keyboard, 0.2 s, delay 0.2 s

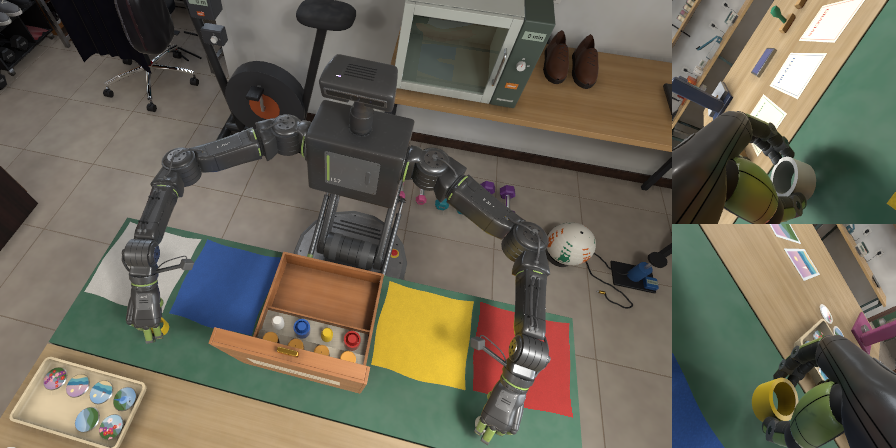R -457 1046 346, -16 98 -7, 13 -4 -99, 37, tips 15 20 124, 24 72 125, 7 72 125, -10 40 58, -21 41 52. L 374 1060 117, 7 98 -20, 55 13 83, 37, tips 15 -20 124, 23 -70 125, 6 -72 126, -10 -41 57, -22 -41 52. Base. Camera 1864, 1 84 54, 100 -1 0

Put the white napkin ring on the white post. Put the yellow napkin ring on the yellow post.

R> d38 r9 w3 q3 x15 little 0 1 -1 L> a4 r10 w6 x15 thumb 0 -1 0 middle 0 1 -1 little 0 -1 -1
